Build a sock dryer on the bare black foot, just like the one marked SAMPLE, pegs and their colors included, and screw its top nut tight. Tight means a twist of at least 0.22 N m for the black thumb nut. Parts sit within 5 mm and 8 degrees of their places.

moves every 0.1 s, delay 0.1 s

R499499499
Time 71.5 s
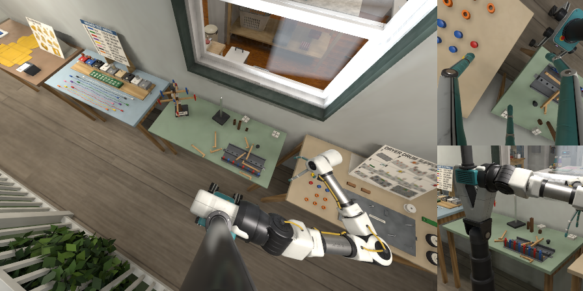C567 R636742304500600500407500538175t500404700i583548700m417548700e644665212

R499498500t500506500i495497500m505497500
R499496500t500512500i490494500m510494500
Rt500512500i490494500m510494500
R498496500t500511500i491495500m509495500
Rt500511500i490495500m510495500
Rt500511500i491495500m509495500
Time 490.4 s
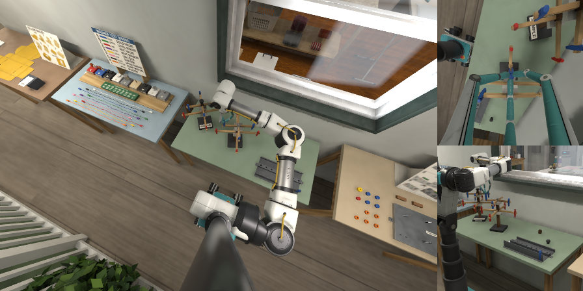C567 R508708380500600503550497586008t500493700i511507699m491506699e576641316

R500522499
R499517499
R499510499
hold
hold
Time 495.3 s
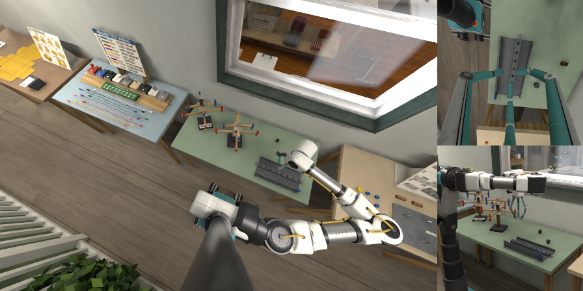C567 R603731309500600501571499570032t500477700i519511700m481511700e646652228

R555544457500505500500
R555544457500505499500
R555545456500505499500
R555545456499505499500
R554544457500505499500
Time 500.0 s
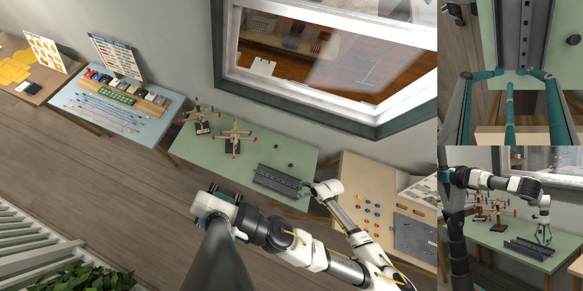C567 R644763270500600500580500560032t500477700i519511700m481511700e638650188

R491504481
R495501490
hold
R498499497
hold
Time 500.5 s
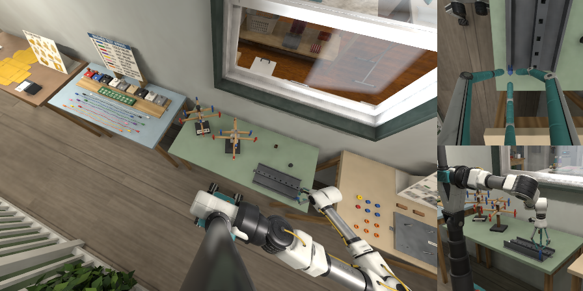C567 R642765263500600500580499560032t500477700i519511700m481511700e635648182

hold
hold
R499502500
R499506500
R499511500
R499515501
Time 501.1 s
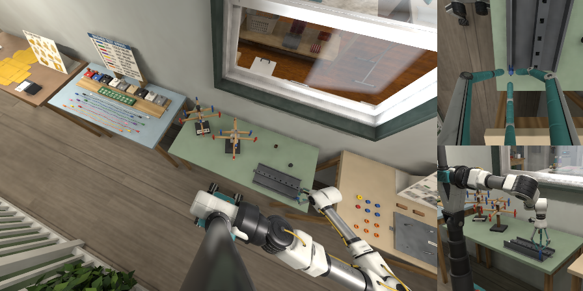C567 R642766262500600500580500560032t500477700i519511700m481511700e636648183

R499515500
R499513500
R499508500500500500500
hold
hold
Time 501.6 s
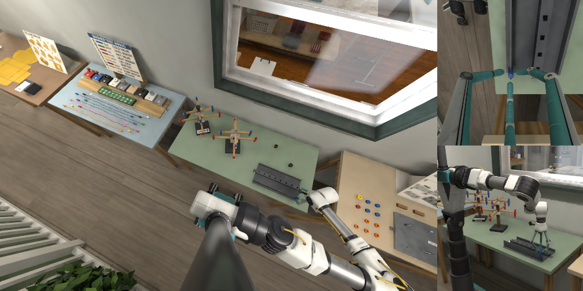C567 R642772263500600500580500560032t500477700i519511700m481511700e637649185

Rt500503500i497498500m503498500
Rt500506500i495497500m505497500
Ri495497500m505497500
Rt500505500i495497500m505497500
Rt500505500i495497500m505497500
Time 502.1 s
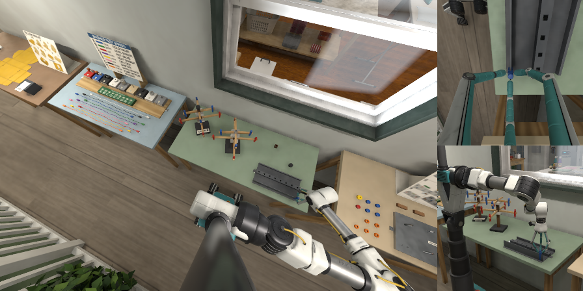C567 R642772263500600500580500560022t500483700i515508700m485508700e637649185

Rt500505500i495497500m505497500
Rt500505500i495497500m505497500
Rt500506500i499500499m501499499
Rt500503499i495497498m505497498
Rt500507497i489494495m511494495
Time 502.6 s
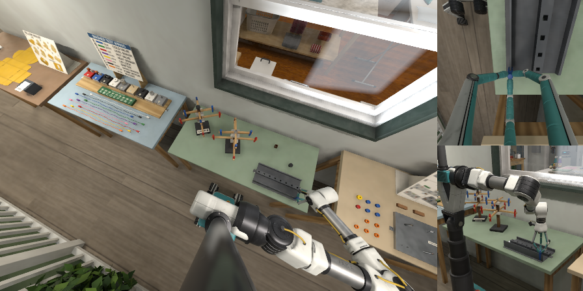C567 R642772263500600500580500560011t500489700i511506701m490506701e637649185

Rt500509495i483490493m516491493
Rt500510495
Rt500510496
Ri485491494m515493494
Rt500509497
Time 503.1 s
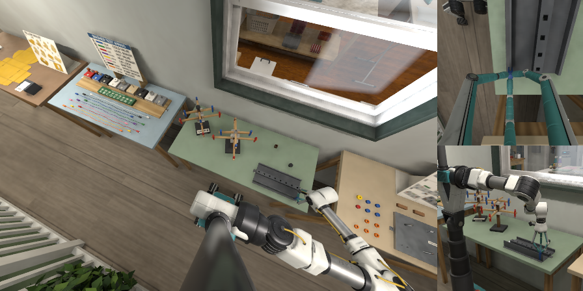C567 R642772263500600500580500560008t500490698i510506700m491505699e637649185

hold
hold
R498493499
R498486499
R498475499
R498466500
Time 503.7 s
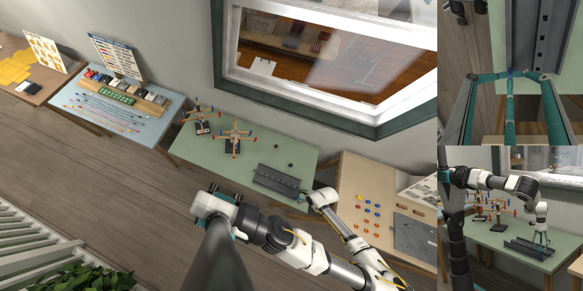C567 R641771262500600500580500560008t500490698i510506700m491505699e636649185

R498460500
R497457504500498501500
R492456518499493501500m516494494
R486457535499488501500
R481458551499483500500
